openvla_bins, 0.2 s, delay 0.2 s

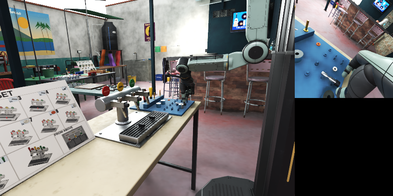R 251 7 1134, 4 97 25, 48 -24 85, 20, tips 19 29 148, 20 83 150, 8 53 90, -13 48 79. Base. Camera 1149, -4 -97 -25

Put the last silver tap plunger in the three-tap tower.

128 136 130 129 128 128 43 128 128 128 128 128 128 128 128 128 128 128 128 128 128 128
